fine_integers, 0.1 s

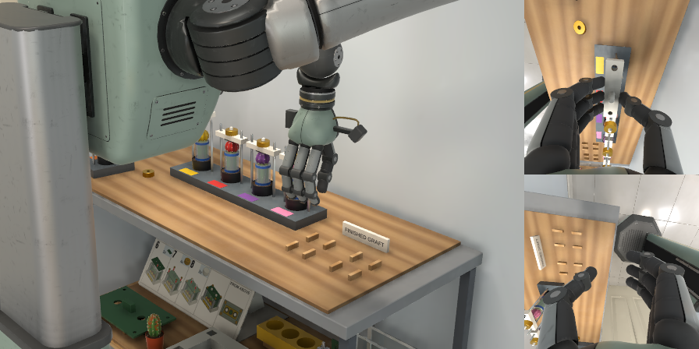R 339 -128 1059, -4 -2 -100, -98 -21 4, 44, tips 0 -32 145, 23 29 146, 0 30 147, -23 29 146. L 571 461 1027, -4 -1 -100, 100 0 -4, 17, tips 0 18 144, 23 -17 146, 0 -17 146, -23 -17 146. Base. Camera -599 -998 1578, 64 68 -36, 73 -68 1
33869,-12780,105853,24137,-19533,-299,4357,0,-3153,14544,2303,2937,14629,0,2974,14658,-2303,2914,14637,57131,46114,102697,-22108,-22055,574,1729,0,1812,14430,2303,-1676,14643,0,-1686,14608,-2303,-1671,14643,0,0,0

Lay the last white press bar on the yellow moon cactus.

33886,-12813,105842,24142,-19537,-310,4362,0,-3166,14539,2303,2866,14635,0,2998,14613,-2303,2886,14639,57337,46011,102664,-22103,-22056,572,283,0,712,14029,2303,-985,14438,0,-1143,14458,-2303,-981,14440,-2,4,-5
